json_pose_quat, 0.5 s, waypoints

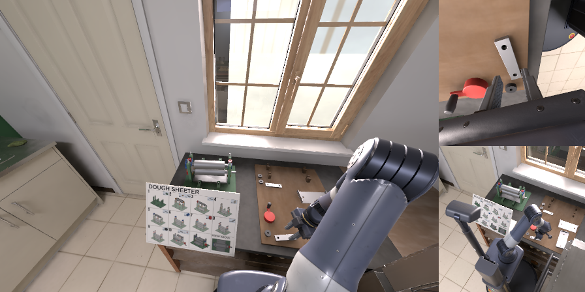R 344 -130 71, -6 35 -94, -99 -16 0, 34. Base. Camera 27 162 798, 79 8 -61, 10 -99 0
{"arm": {"position": [0.344, -0.130, 0.071], "rotation": [0.115, -0.750, 0.637, 0.137], "gripper": 0.034}, "base": [0.000, 0.000, 0.000]}

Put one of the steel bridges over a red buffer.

{"arm": {"position": [0.343, -0.130, 0.028], "rotation": [0.114, -0.753, 0.634, 0.138]}}
